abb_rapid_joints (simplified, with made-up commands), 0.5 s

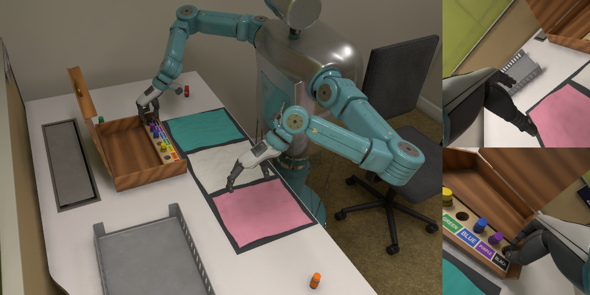R joints 102 49 -106 109 -133 60 -104, 577 -216 61, 0 -1 -100, 100 0 0, 11, tips 16 28 125, 16 62 126, 7 45 63. L joints 29 86 -2 135 70 -77 46, 447 350 201, 0 0 -100, -100 0 0, 96, tips 15 12 123, 21 -106 124, 4 -106 125. Torso joints 199. Base. Camera 865 978 955, -35 -68 -65, -91 42 5
T_ROB_R: MoveAbsJ [102.3,49.1,-106.2,109.3,-133.4,60.4,-104.4], v10, fine, tool0;
T_ROB_R: g_MoveTo 10.6;
T_ROB_R: Set_thumb [15.8,28.2,124.9];
T_ROB_R: Set_index [15.7,62.5,125.8];
T_ROB_R: Set_middle [6.6,45.2,62.6];
T_ROB_L: MoveAbsJ [29.2,85.8,-2.1,135.0,70.5,-76.8,46.5], v10, fine, tool0;
T_ROB_L: g_MoveTo 96.0;
T_ROB_L: Set_thumb [15.1,11.9,123.1];
T_ROB_L: Set_index [21.2,-105.6,124.3];
T_ROB_L: Set_middle [4.1,-106.2,125.3];
Set_torso [198.8];
Set_base [0.0,0.0,0.0];

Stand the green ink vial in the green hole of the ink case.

T_ROB_R: g_MoveTo 21.9;
T_ROB_R: Set_thumb [15.8,21.0,124.9];
T_ROB_R: Set_index [15.7,72.5,125.8];
T_ROB_R: Set_middle [6.6,43.2,73.3];
